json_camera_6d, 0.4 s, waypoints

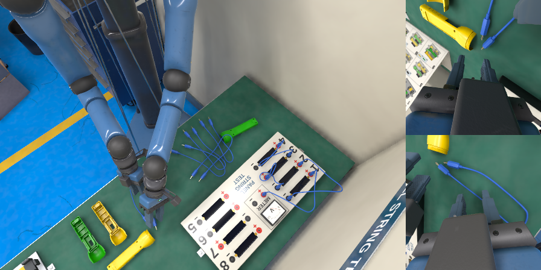R -240 219 962, 16 80 58, -88 -15 45, 34. L -173 305 898, -9 90 43, 64 -28 71, 34. Base. Camera 1011, -1 -44 -90
{"right": {"position": [-0.240, 0.219, 0.962], "rotation": [-0.446, 0.579, -0.683, -0.881, -0.148, 0.450], "gripper": 0.034}, "left": {"position": [-0.173, 0.305, 0.898], "rotation": [-0.760, -0.341, 0.553, 0.643, -0.275, 0.715], "gripper": 0.034}, "base": [0.000, 0.000, 0.000]}

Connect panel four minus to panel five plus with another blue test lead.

{"right": {"position": [-0.232, 0.251, 0.945], "rotation": [-0.821, 0.565, -0.082, -0.348, -0.382, 0.856], "gripper": 0.034}, "left": {"position": [-0.152, 0.312, 0.896], "rotation": [-0.581, -0.262, 0.770, 0.813, -0.138, 0.566], "gripper": 0.034}, "base": [0.000, 0.000, 0.000]}
